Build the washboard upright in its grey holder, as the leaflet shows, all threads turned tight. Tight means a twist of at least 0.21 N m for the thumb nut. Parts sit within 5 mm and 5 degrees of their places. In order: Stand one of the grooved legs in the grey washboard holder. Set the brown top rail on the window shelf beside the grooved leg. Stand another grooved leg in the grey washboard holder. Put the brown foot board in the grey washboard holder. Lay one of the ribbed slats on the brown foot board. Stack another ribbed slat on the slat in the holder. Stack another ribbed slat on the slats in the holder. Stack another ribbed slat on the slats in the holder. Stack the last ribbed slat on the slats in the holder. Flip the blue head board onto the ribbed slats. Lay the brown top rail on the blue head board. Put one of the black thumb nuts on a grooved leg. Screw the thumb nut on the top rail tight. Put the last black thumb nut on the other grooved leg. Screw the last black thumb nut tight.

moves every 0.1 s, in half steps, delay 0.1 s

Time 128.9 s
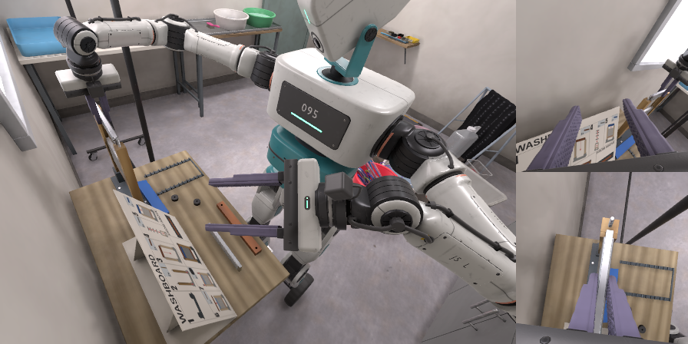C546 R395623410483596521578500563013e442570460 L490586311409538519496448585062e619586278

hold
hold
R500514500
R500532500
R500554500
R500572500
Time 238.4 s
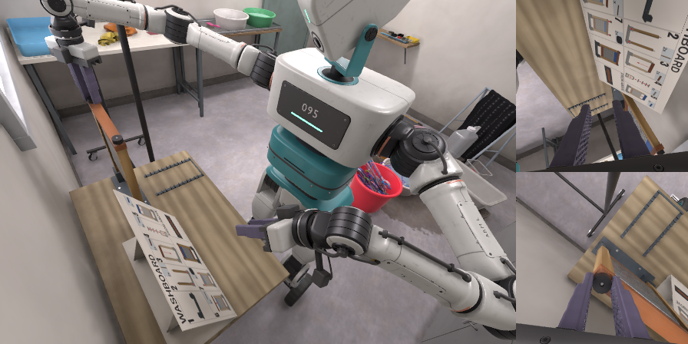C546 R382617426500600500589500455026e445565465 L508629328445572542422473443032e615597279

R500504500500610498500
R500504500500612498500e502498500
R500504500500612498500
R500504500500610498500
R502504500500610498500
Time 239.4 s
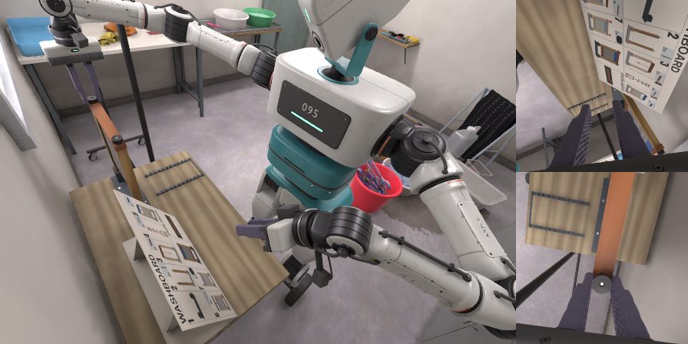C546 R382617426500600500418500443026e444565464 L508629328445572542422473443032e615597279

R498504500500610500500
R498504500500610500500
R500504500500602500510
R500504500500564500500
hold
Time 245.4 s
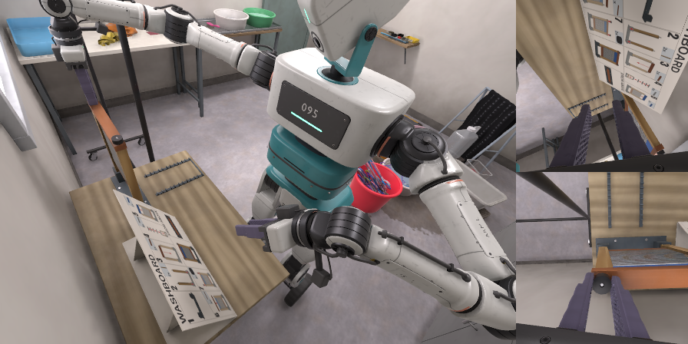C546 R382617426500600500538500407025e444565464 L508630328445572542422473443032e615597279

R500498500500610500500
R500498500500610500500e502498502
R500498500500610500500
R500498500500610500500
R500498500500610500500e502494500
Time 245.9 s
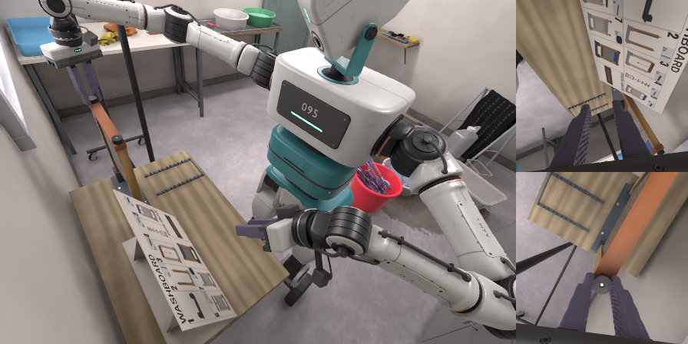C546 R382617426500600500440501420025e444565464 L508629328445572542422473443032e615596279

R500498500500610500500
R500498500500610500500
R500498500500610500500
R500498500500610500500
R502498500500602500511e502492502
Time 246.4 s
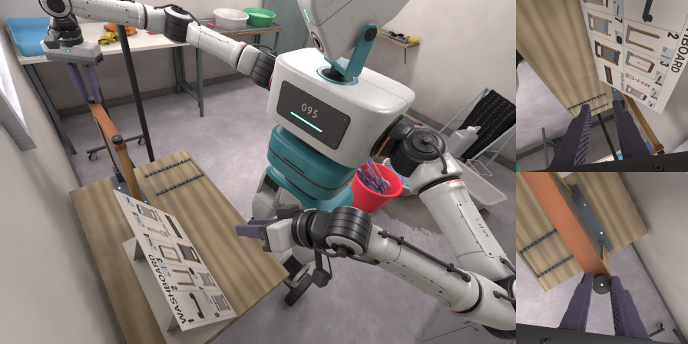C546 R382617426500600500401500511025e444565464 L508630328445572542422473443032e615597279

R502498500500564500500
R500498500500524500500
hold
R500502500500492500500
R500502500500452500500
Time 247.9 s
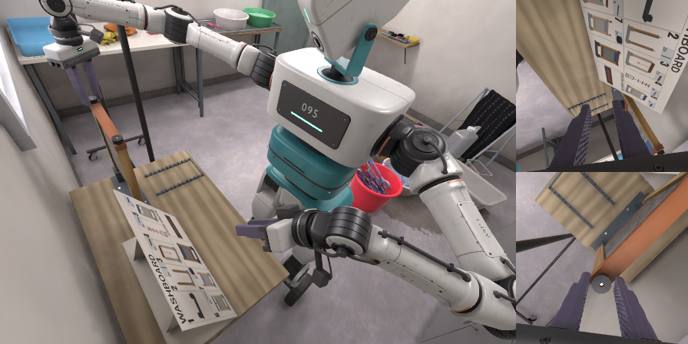C546 R382617426500600500481500402036e444565464 L508630328445572542422473443032e615597279

R500498500500390500500
R500500500500390500500
R500500500500390500500e502500502
R500500502500390500500
R500500500500390500500
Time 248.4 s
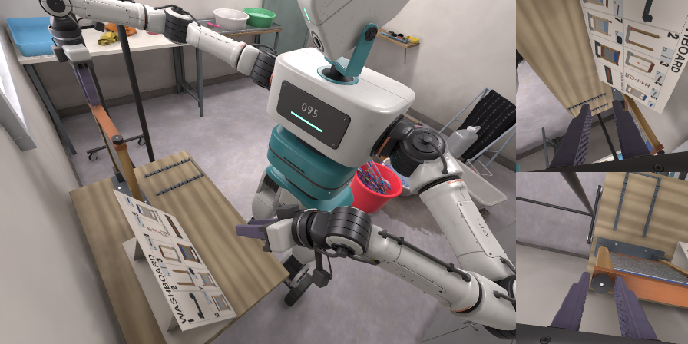C546 R382617426500600500575500434036e444565464 L508630328445572542422473443032e615597279

R500502500500390500500e502500502
R500500500500390500500
R500498500500390500500
R500500500500390500500
R500502500500390502500e501498504
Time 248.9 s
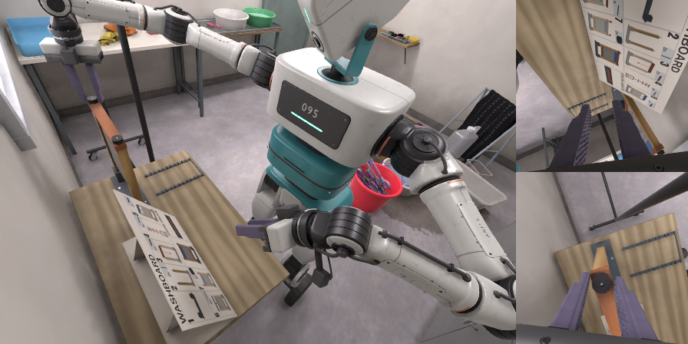C546 R382617426501600500595499531036e444566464 L508630328445572542422473443032e615597279

R500500500498390500500
R500498500498392500500
R500500500500392500500
R500502500500390500500e500494498
R500500498500398500500
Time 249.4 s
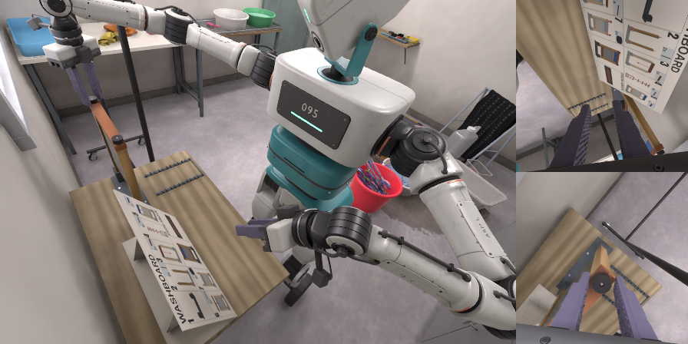C546 R382617426501600500522500597036e444566464 L508630328445572542422473443032e615597279

R500498500500436502500
R500500500500476500500
hold
hold
R500500500500502500464
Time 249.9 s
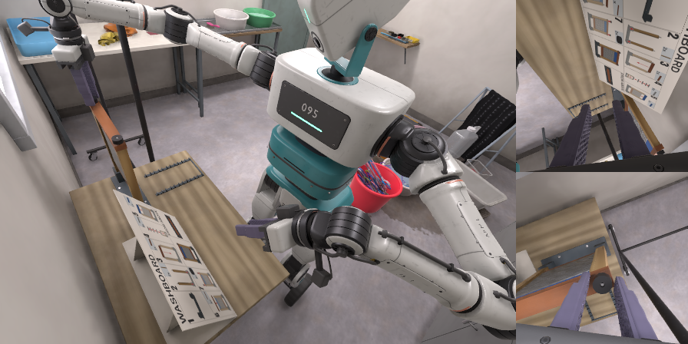C546 R382617426500600500483500599036e444565464 L508630328445572542422473443032e615597279

hold
hold
hold
hold
hold
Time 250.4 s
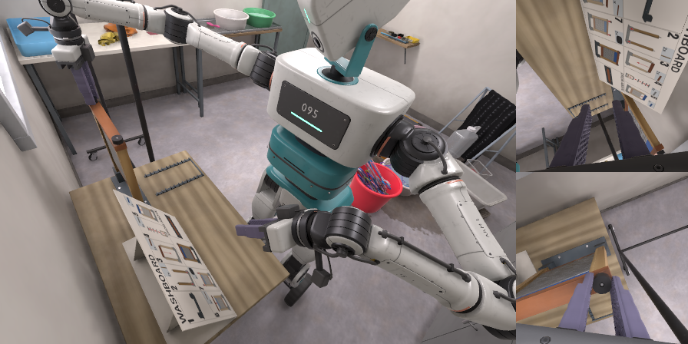C546 R382617426500600500484500599026e444565464 L508630328445572542422473443032e615597279

R500500500500506500500
R500500500500546500500
R500500500500588500500
R500500500500606500500
R500500500500608500500e500494500
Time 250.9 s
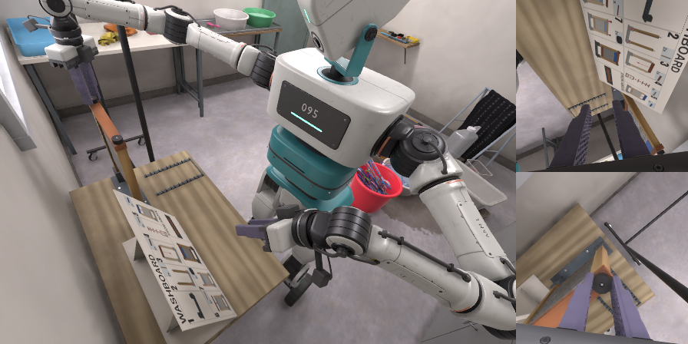C546 R382617426500600500527500596026e444566464 L508630328445572542422473443032e615597279

R500500500500610500500
R500500500500610500500
R500500500500610500500
R500500500500610500500
R500500500500610500500e500496500
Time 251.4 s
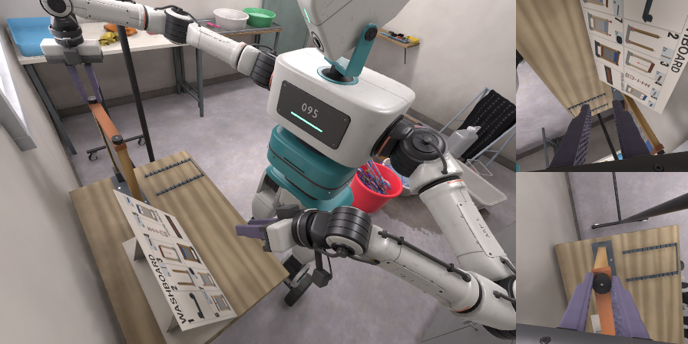C546 R382617426500600500597500526026e444566465 L508630328445572542422473443032e615597279

R500500500500610500500
R500500500500610500500
R500500500500610498500
R500500500500610498500e502494498
R500500500500610500500
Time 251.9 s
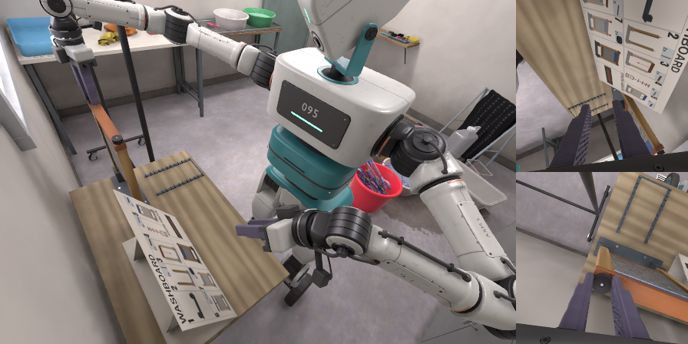C546 R382617426500600500572500430026e444566465 L508630328445572542422473443032e615597279

R500500500500610500500
R500500500500610500500
R500500500500610500500e502498502
R500500500500610500500
R500500500500610500500
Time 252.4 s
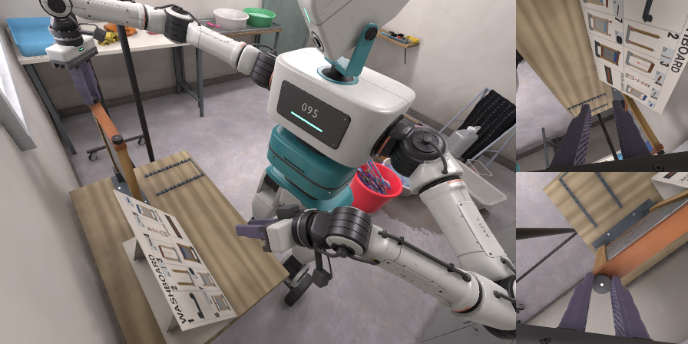C546 R382617426500600500477500403026e444565464 L508630328445572542422473443032e615597279

R500498500500610500500e502496500
R500498500500610500500
R500498500500610500500
R500498500500610500500
R500498500500610500500e502492500
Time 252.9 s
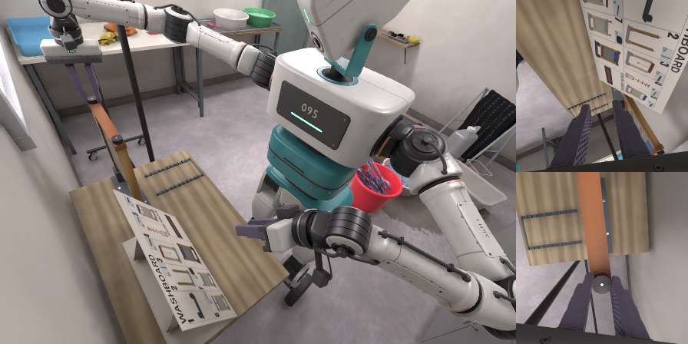C546 R382617426500600500405500470026e444565464 L508630328445572542422473443032e615597279

R500498502500610500500
R500498500500602500510
R500498500500564500500
R500498500500524500500
hold
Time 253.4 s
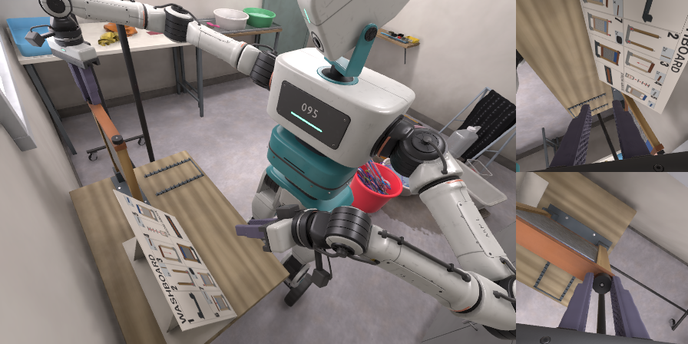C546 R382617426500600500412500548029e445564464 L508630328445572542422473443032e615597279

hold
hold
R500502500500492500500
R500500500500454500500
R500500500500412500500
R500500500500394500500e500498500
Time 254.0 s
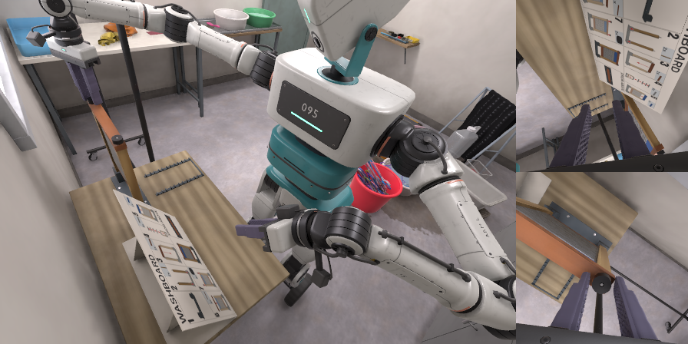C546 R382617426500600500406500535036e444565464 L508630328445572542422473443032e615597279

R502502502500392500500
R500500500500390500500
R500500500500390500500
R500500500500390498500e499496496
R500500502500390500500
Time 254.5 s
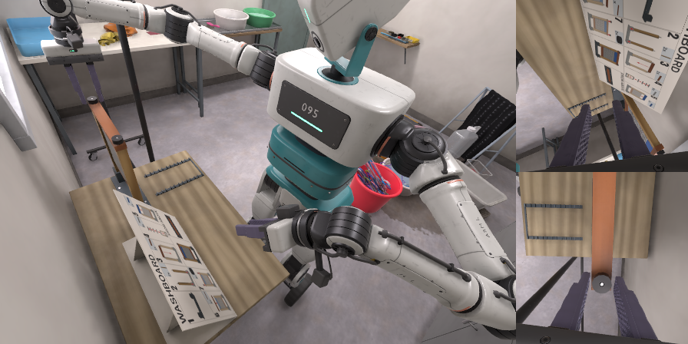C546 R382617426500600500421500439036e444565465 L508630328445572542422473443032e615597279

R500498500500390500500
R500502500500390500500
R500500498500390500500e500498498
R500500500500390500500
R500498500500390500500
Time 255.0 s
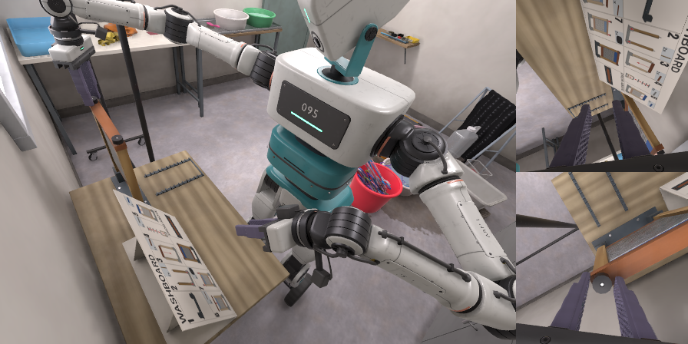C546 R382617426500600500512500401036e444565465 L508630328445572542422474443032e615597279

R500500500500392500500
R500500500500392500500e502496502
R500500502500390500500
R500500500500390500500
R500502500500390500500
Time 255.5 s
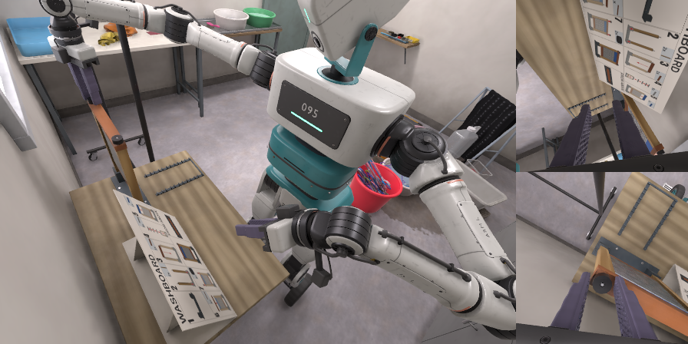C546 R382617426500600500591500459036e444565464 L508629328445572542422473443032e615597279

R500500500500390500500
R500500500500390502500e500496502
R500500500500390502500
R500500500500390500500
R500500500500390500500
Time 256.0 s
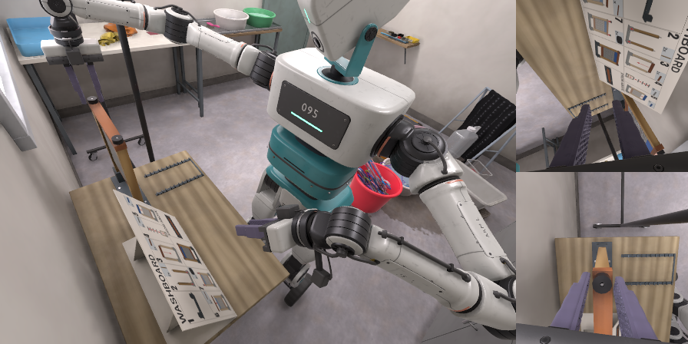C546 R382617426500600500581500558036e444565465 L508630328445572542422473443032e615597279

R500500500500390500500e500498500
R500500500500390500500
R500498500500398500500
R500500500500436500500
hold
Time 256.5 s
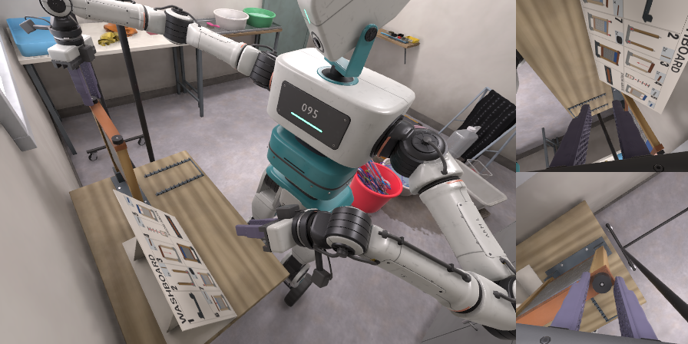C546 R382617426500600500494500600036e444566464 L508630328445572542422473443032e615597279

hold
hold
R500500500500500500464
hold
hold
hold
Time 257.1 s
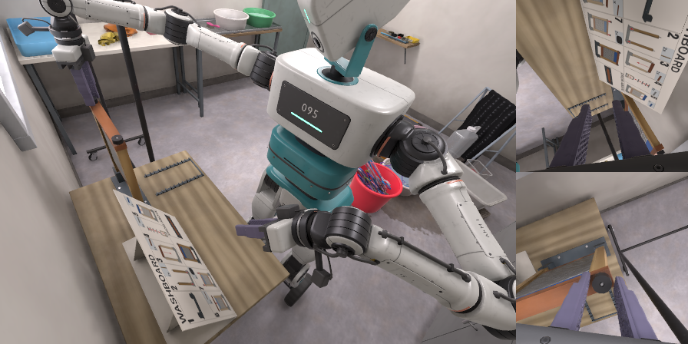C546 R382617426500600500484500599030e444566464 L508630328445572542422473443032e615597279

hold
hold
R500500500500526500500
R500500500500570500500e500494500
R500500500500598500500
R500500500500608500500
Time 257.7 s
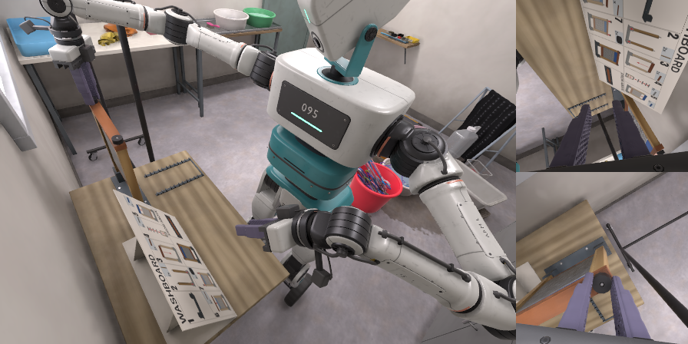C546 R382617426500600500508500600026e444566464 L508629328445572542422473443032e615597279

R500500500500610500500
R500500500500610500500e502494500
R500500500500610500500
R500500500500610500500
R500500500500610500500
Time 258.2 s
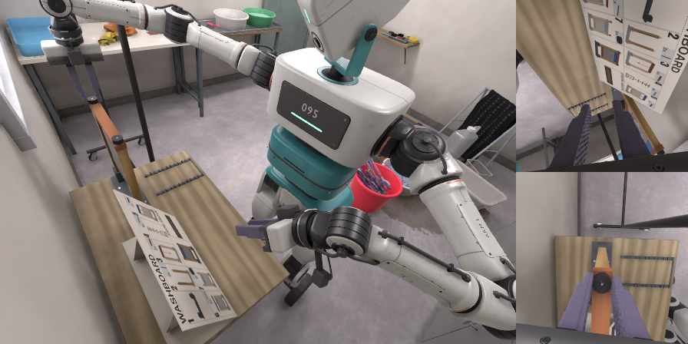C546 R382617426500600500589500545026e444565464 L508630328445572542422473443032e615597279

R500500500500610500500
R500500500500610500500e500496500
R500500500500608500500
R500500500500608500500
R500500500500610500500
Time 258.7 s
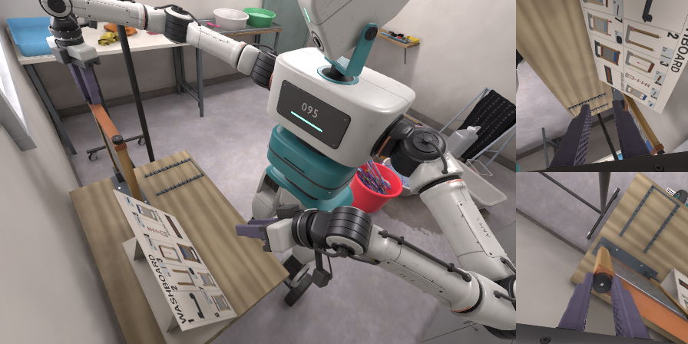C546 R382617426500600500585500447026e444565464 L508629328445572542422473443032e615596279

R500500500500610500500e502494500
R500500500500610500500
R500500500500610500500
R500498500500610500500
R500498500500610500500
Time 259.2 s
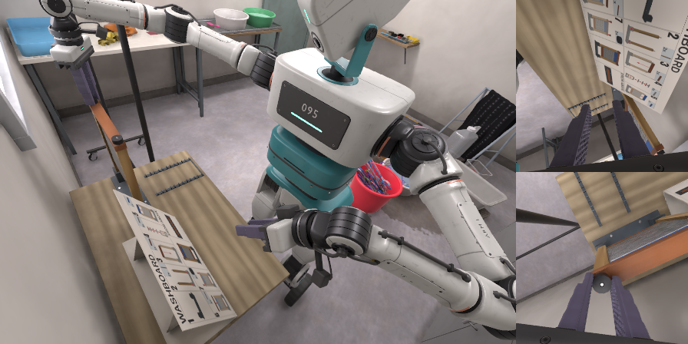C546 R382617426500600500497500400026e444565464 L508630328445572542422473443032e615597279

R500498500500610500500e502496502
R500498500500610500500
R500498500500610500500
R500498500500610500500e502496500
R500498500500610500500
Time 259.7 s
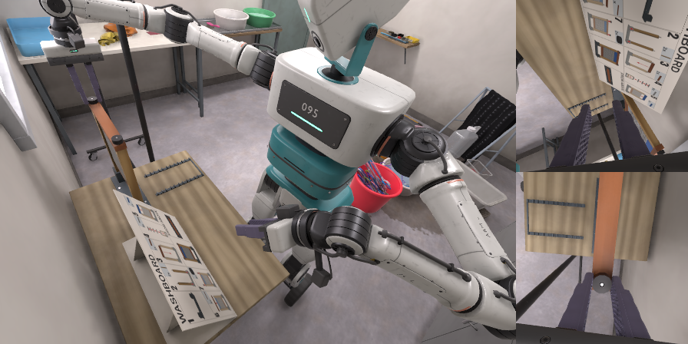C546 R382617426500600500413500451026e444565464 L508630328445572542422473443032e615596279

R500498500500610500500
R500498500500610500500
R500498500500584500510e502494500
R500498502500540500500
hold
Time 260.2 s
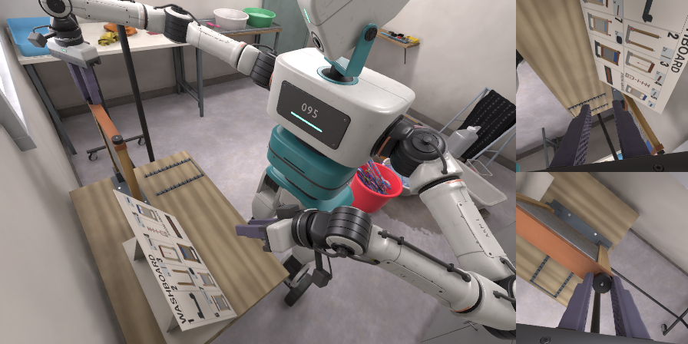C546 R382617426500600500410500543026e445564464 L508630328445572542422473443032e615597279

R500498500500502500500
hold
hold
R500502500500474500500
R500500500500430500500
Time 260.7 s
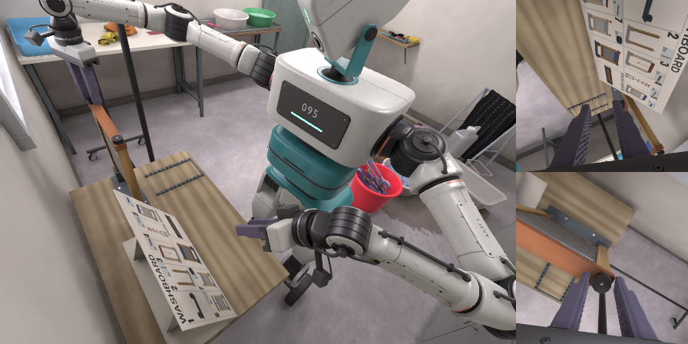C546 R382617426500600500412500548036e445564464 L508630328445572542422473443032e615597279

R500500502500400500500
R500500500500392500500
R502502500500390498500e500498498
R500500500500390498500
R500498500500390500500
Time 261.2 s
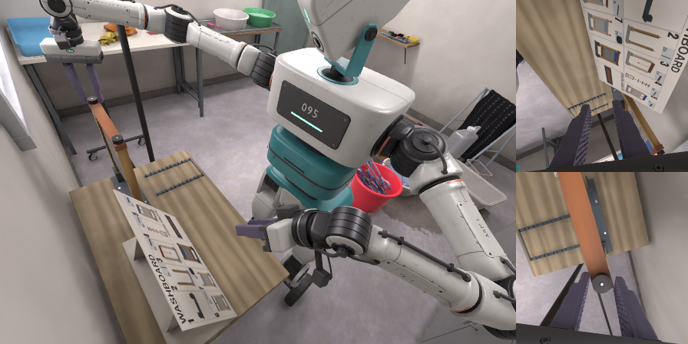C546 R382617426500600500406500465036e444565464 L508630328445572542422473443032e615597279

R500500500500390500500
R500500500500390500500e500498500
R500500500500392500500
R500500500500390500500
R500502500500390500500
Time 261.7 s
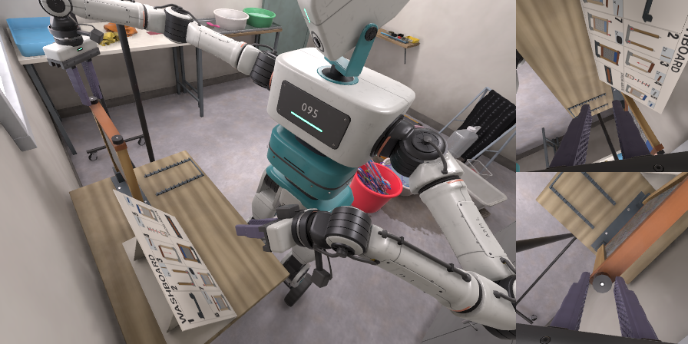C546 R382617426500600500482500402036e444565464 L508630328445572542422473443032e615597279

R500500502500390500500e500496500
R500500500500390500500
R500498500500390500500
R500500500500390500500
R500500500500392500500e500498500
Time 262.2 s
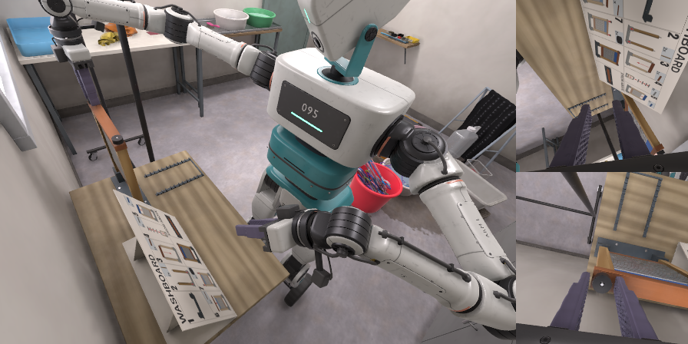C546 R382617426500600500575500434036e444565464 L508630328445572542422473443032e615597279

R500502500500392500500
R500500500500390500500
R500500500500390500500
R500500500500390500500e502498502
R500500500500390500500
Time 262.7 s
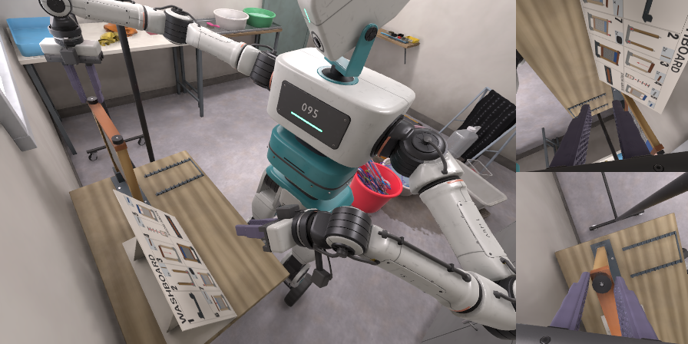C546 R382617426500600500595499531036e444566464 L508630328445572542422473443032e615597279

R500498500498390500500
R500500500500390500500
R500502500500390500500e502498502
R500500498500390500500
R500498500498416500500
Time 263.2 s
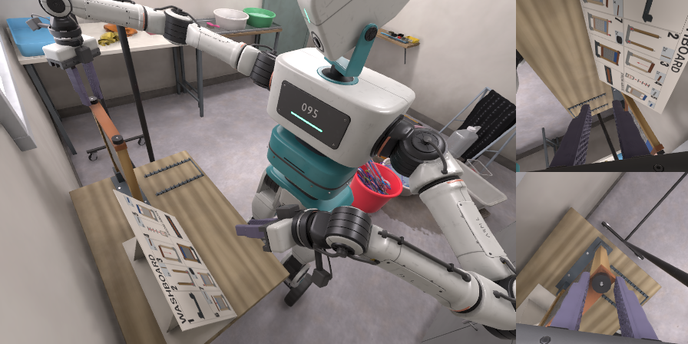C546 R382617426501600500522500598036e444566464 L508630328445572542422473443032e615597279

R500500502500460500500
R500500502500490500500
R500500498
hold
R500500500500500500464
hold
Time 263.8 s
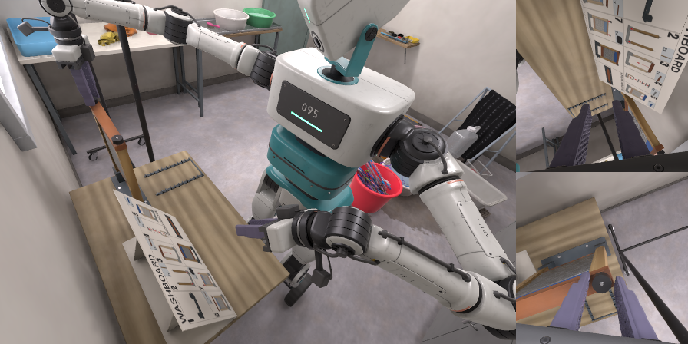C546 R382617426500600500483500599036e444566464 L508630328445572542422473443032e615597279

hold
hold
hold
hold
R500500500500526500500
R500500500500568500500
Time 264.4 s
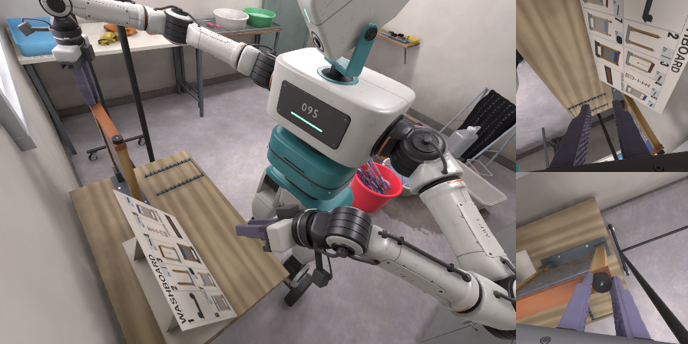C546 R382617426500600500486500599027e444566464 L508630328445572542422473443032e615597279

R500500500500598500500e502494502
R500500500500608500500
R500500500500610500500
R500500500500610500500
R500500500500610500500
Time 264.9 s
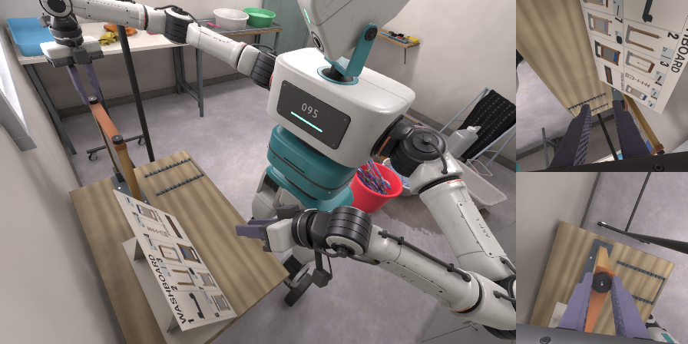C546 R382617426500600500571500571027e444566464 L508630328445572542422473443032e615597279

R500500500500610500500e500496500
R500500500500610500500
R500500500500610500500
R500500500500610500500
R500500500500610498500e499494496
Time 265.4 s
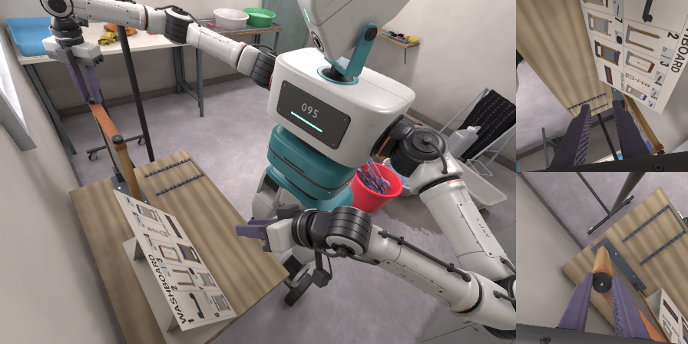C546 R382617426500600500597500475027e444566465 L508630328445572542422473443032e615597279

R500500500500610498500
R500500500500610500500
R500500500500610500500
R500500500500610498500e502494498
R500498500500610498500
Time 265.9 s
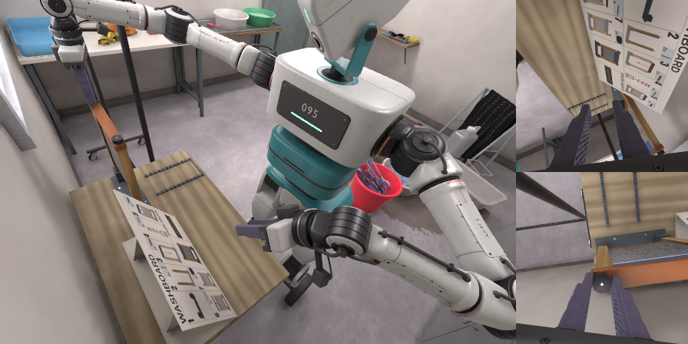C546 R382617426500600500528500404027e444566465 L508630328445572542422473443032e615597279

R500498500500610500500
R502498500500610500500
R502498500500610500500
R500498500500612500500e502494500
R500500500500490500500
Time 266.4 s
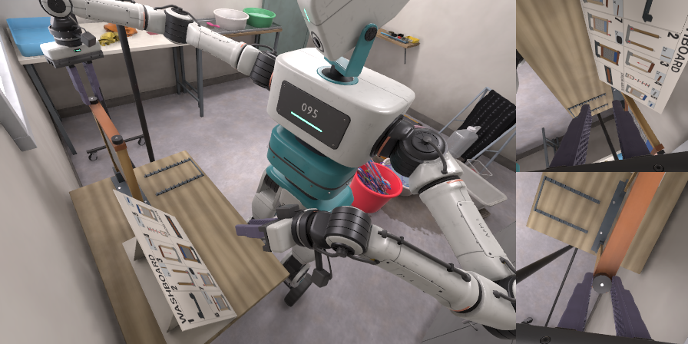C546 R382617426500600500433500426027e444565464 L508630328445572542422473443032e615597279

R502500500500442500500
hold
hold
hold
R500500500500536500500
R500500500500572500500
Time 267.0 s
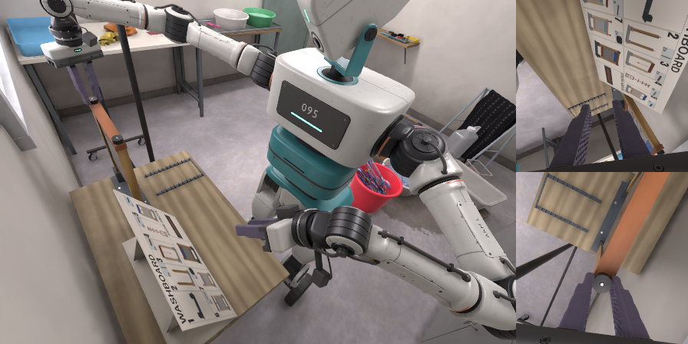C546 R382617426500600500444500417025e445565465 L508630328445572542422473443032e615597279

R500500500500586500500
R500500500500590500500
R500500500500590500500
R500500500500592500500
R500500502500594500500e500496500
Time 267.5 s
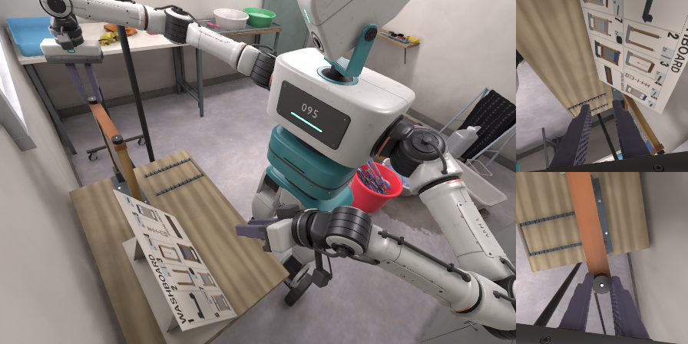C546 R382617426500600500403500476026e444566464 L508630328445572542422473443032e615597279

R500500502500592500500
R500500500500590500500
R500500500500584500500
R500500500500554500500
R500500500500522500500
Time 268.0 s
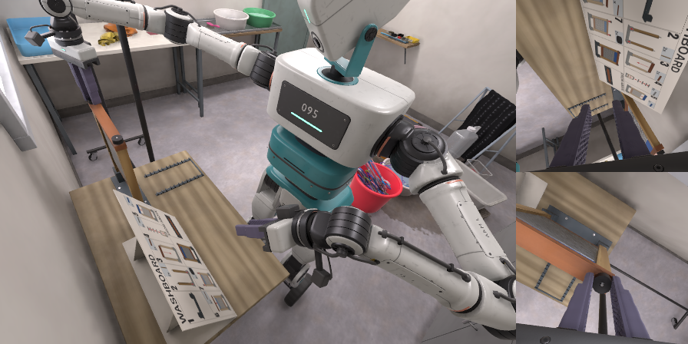C546 R382617426500600500416500554026e444566464 L508630328445572542422473443032e615597279

hold
hold
R500500500500504500518
hold
hold
hold
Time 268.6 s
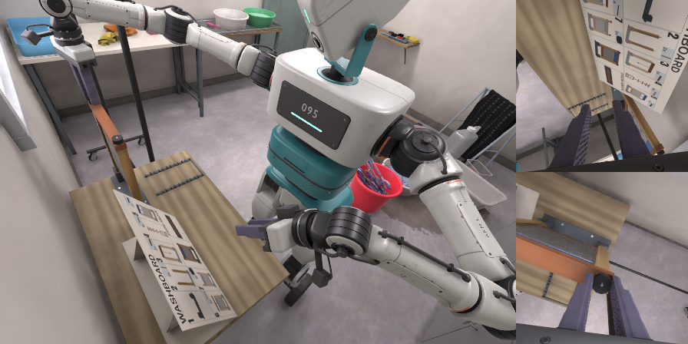C546 R382617426500600500421500561036e444566464 L508630328445572542422473443032e615597279

hold
hold
R500494500
R502484500
R512472498500492500500
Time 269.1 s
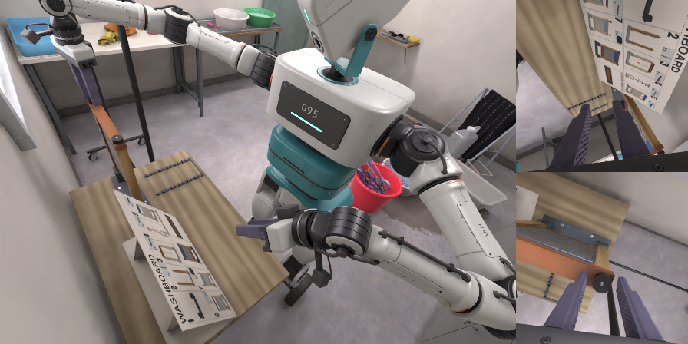C546 R382616426500600500422500562044e444566464 L508630328445572542422473443032e615597279

R528464496500480500500
R550462494500468500500e514490532
R569466491500456500500e518494542
R580470492500450500500
R582472491500448498500
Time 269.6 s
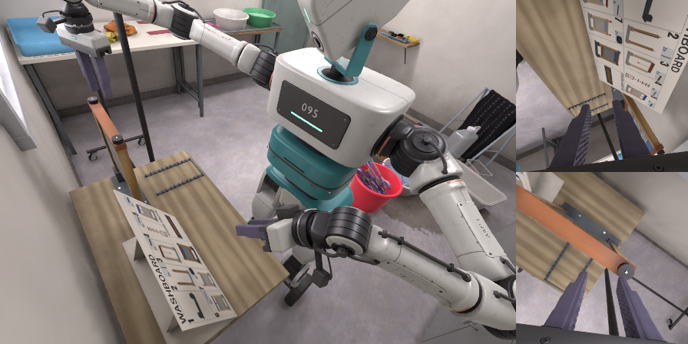C546 R394607424499600500408499538044e447564470 L508630328445572542422473443032e615597279

R581472490500448498500
R581472490502448498500
R571476491502456498500
R552482493499468496500e510492513
R530490496499480496500e507488507
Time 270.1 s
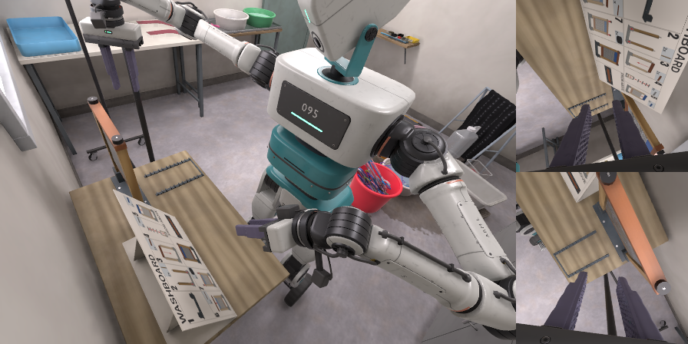C546 R415600422499600501400499494044e451566478 L508630328445572542422473443032e615597279

R512496498
hold
hold
hold
hold
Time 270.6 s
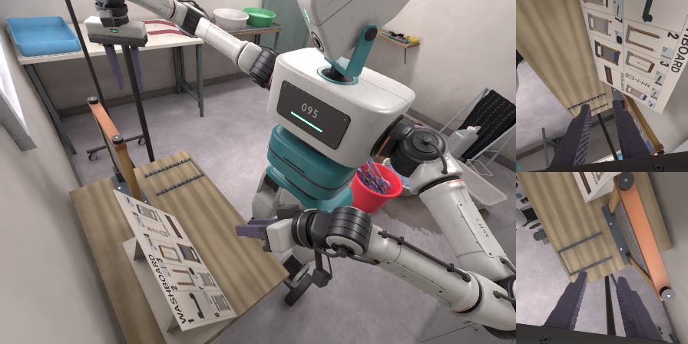C546 R417599422500600501401500489044e452564480 L508630328445572542422473443032e615597279

hold
hold
hold
hold
hold
